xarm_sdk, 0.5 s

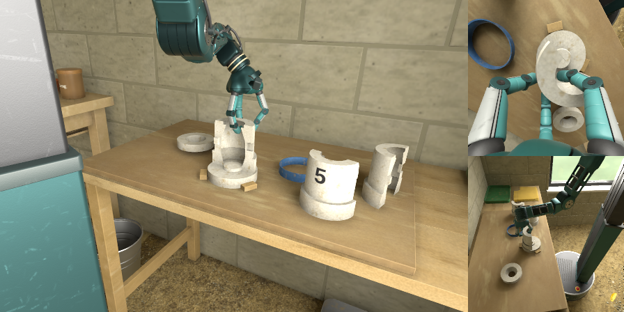R 443 168 156, -5 -11 -99, -59 81 -6, 33, tips 0 -23 151, 26 15 153, -19 11 150. Base. Camera -148 -420 412, 63 67 -38, 73 -68 2
arm.set_servo_cartesian([443.1, 167.7, 155.6, -176.4, -6.3, -144.5])
arm.set_gripper_position(193)
arm.move_thumb(0.0, -23.1, 150.7)
arm.move_index(25.8, 14.9, 152.7)
arm.move_middle(-19.2, 11.1, 150.0)
base.move(0.0, 0.0, 0.0)

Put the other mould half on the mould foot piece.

arm.set_servo_cartesian([442.4, 167.6, 156.0, -176.5, -6.4, -144.5])
arm.set_gripper_position(351)
arm.move_thumb(0.0, -38.2, 151.8)
arm.move_index(34.5, 19.5, 152.0)
arm.move_middle(-32.8, 19.0, 152.0)
